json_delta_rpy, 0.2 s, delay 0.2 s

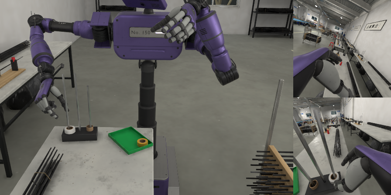R 543 -548 174, 22 59 -78, 93 -36 -1, 51, tips 26 28 218, 26 135 219, 11 76 130, -17 70 115, -37 68 104. L 733 66 735, 30 -81 -51, -95 -28 -11, 168, tips 26 18 216, 37 -182 218, 7 -183 219, -22 -184 213, -49 -181 180. Camera 2173 21 978, -92 -1 -39, -2 100 1

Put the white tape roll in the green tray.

{"right": {"position": {"x": 3.4, "y": 10.0, "z": -15.5}}, "left": {"position": {"x": -0.1, "y": 0.0, "z": 0.0}}}
